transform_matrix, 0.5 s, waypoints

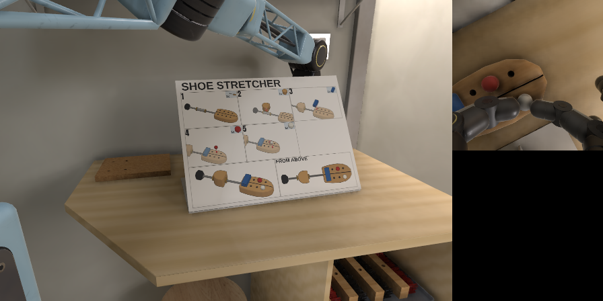R 945 -442 46, 19 -6 -98, -31 -95 0, 11, tips 0 -21 159, 30 94 176, 0 13 160, -30 95 176. Base. Camera 68 -206 318, 95 1 -31, 0 -100 -1
matrix: 0.934 -0.305 0.186 0.945 -0.300 -0.952 -0.058 -0.442 0.195 -0.001 -0.981 0.046; gripper: 0.011; thumb: 0.000 -0.021 0.159; index: 0.030 0.094 0.176; middle: 0.000 0.013 0.160; ring: -0.030 0.095 0.176
base: 0.000 0.000 0.000

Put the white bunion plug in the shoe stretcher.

matrix: 0.934 -0.305 0.185 0.945 -0.300 -0.952 -0.058 -0.442 0.194 -0.001 -0.981 0.058; gripper: 0.024; thumb: 0.000 -0.028 0.159; index: 0.030 0.108 0.169; middle: 0.000 0.022 0.161; ring: -0.030 0.108 0.169
